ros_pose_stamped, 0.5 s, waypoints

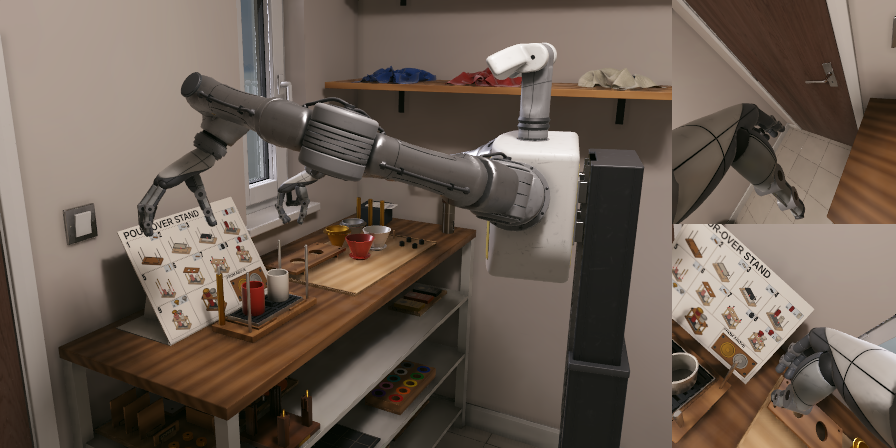R 703 -196 1078, 1 0 -100, 100 -4 1, 26, tips 15 30 134, 25 72 136, 6 72 135, -11 44 71. L 676 409 1229, 0 0 -100, -71 -71 1, 104, tips 9 10 133, 25 -112 135, 7 -113 135, -11 -113 131. Base. Camera -7 1433 1564, 32 -91 -27, -94 -33 -1
right_pose: {position: {x: 0.7026, y: -0.1955, z: 1.0775}, orientation: {x: 0.720, y: 0.694, z: 0.003, w: 0.001}}
right_gripper: {position: 0.0260}
right_thumb: {thumb_x: 0.0151, thumb_y: 0.0297, thumb_z: 0.1343}
right_index: {index_x: 0.0254, index_y: 0.0720, index_z: 0.1357}
right_middle: {middle_x: 0.0065, middle_y: 0.0716, middle_z: 0.1353}
right_ring: {ring_x: -0.0108, ring_y: 0.0436, ring_z: 0.0709}
left_pose: {position: {x: 0.6764, y: 0.4095, z: 1.2290}, orientation: {x: 0.924, y: -0.383, z: -0.001, w: 0.003}}
left_gripper: {position: 0.1037}
left_thumb: {thumb_x: 0.0088, thumb_y: 0.0099, thumb_z: 0.1331}
left_index: {index_x: 0.0249, index_y: -0.1125, index_z: 0.1348}
left_middle: {middle_x: 0.0065, middle_y: -0.1126, middle_z: 0.1353}
left_ring: {ring_x: -0.0114, ring_y: -0.1132, ring_z: 0.1313}
base: {forward: 0.0000, left: 0.0000, turn_left: 0.000}

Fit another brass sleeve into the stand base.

right_pose: {position: {x: 0.6659, y: -0.3913, z: 1.0641}, orientation: {x: 0.744, y: 0.668, z: 0.001, w: 0.000}}
right_gripper: {position: 0.0261}
right_thumb: {thumb_x: 0.0154, thumb_y: 0.0292, thumb_z: 0.1343}
right_middle: {middle_x: 0.0065, middle_y: 0.0717, middle_z: 0.1353}
right_ring: {ring_x: -0.0110, ring_y: 0.0437, ring_z: 0.0710}
left_pose: {position: {x: 0.6763, y: 0.4087, z: 1.2293}, orientation: {x: 0.924, y: -0.383, z: -0.001, w: 0.002}}
base: {forward: 0.0000, left: -0.0001, turn_left: 0.000}
